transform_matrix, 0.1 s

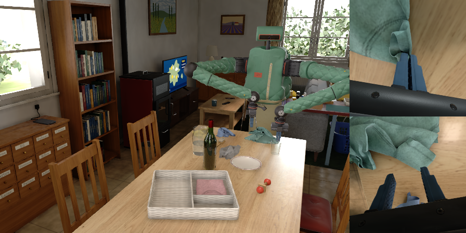R 524 4 111, 0 0 -100, 97 25 0, 42. L 551 205 35, 0 0 -100, -18 98 0, 2. Base. Camera 2613 394 811, -86 -42 -30, -44 90 0
right matrix: -0.250 0.968 0.000 0.524 0.968 0.250 0.003 0.004 0.003 0.000 -1.000 0.111; gripper: 0.042
left matrix: -0.983 -0.181 -0.001 0.551 -0.181 0.983 0.004 0.205 0.000 0.004 -1.000 0.035; gripper: 0.002
base: 0.000 0.000 0.000

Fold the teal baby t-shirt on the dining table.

right matrix: -0.096 0.995 -0.001 0.537 0.995 0.096 0.002 0.001 0.002 -0.001 -1.000 0.111; gripper: 0.039
left matrix: -0.983 -0.181 -0.001 0.552 -0.181 0.983 0.004 0.205 0.000 0.004 -1.000 0.036; gripper: 0.000
